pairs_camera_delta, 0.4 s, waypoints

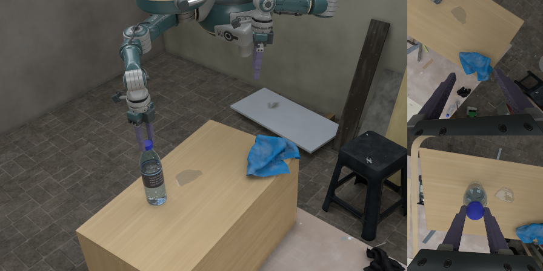R -177 26 1551, 8 80 59, 57 -52 64, 33. L 171 -216 1640, -6 85 52, 2 -52 86, 80. Camera 1549, -8 -80 -59

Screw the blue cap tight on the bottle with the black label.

R: position x=-1 y=+14 z=+16 rotation rx=+1.2 ry=+7.6 rz=+5.7 grip=-33 | L: position x=+1 y=+0 z=+2 rotation rx=+0.2 ry=+0.1 rz=-0.1
